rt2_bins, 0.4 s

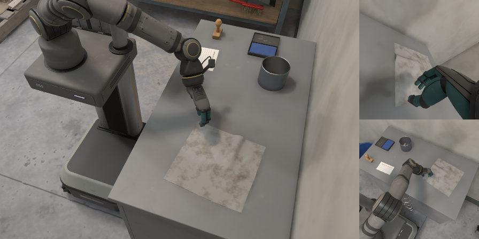R 133 526 60, 0 0 -100, 79 61 0, 26, tips 13 20 105, 18 59 105, 3 59 105. Camera 728 668 830, -58 -21 -79, -33 94 0

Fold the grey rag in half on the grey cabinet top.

0 128 128 100 128 128 128 173 128 128 128 128 128 128 128 128 128
